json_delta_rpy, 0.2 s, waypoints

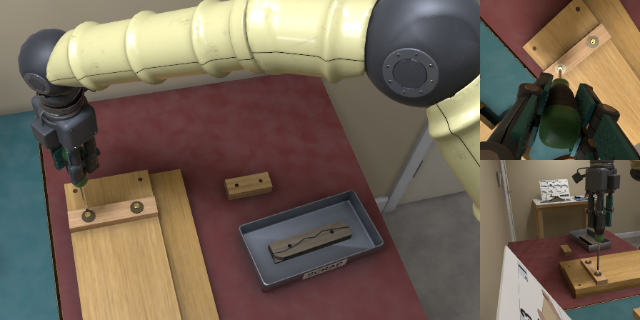R 845 96 234, 1 0 -100, -99 -15 -1, 28. Base. Camera 274 316 1099, 39 -41 -82, -64 -77 8

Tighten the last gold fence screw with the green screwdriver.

{"arm": {"position": {"x": -0.2, "y": -1.2, "z": 7.8}, "rotation": {"roll": -0.2, "pitch": -0.1, "yaw": 46.2}, "grip": 0.16}, "base": {"forward": 0.2, "left": 0.1, "turn_left": 0.0}}
